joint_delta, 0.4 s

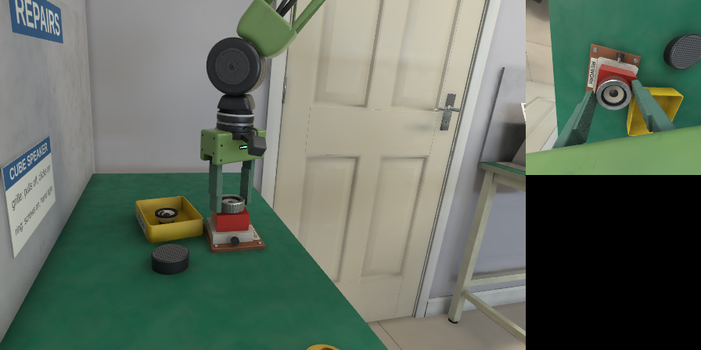R joints -6 46 98 0 36 -142, 891 90 65, 0 0 -100, 52 85 0, 60. Torso joints 621. Camera 712 664 302, 20 -94 -28, -97 -23 8

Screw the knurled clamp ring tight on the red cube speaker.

R500500500500500277481
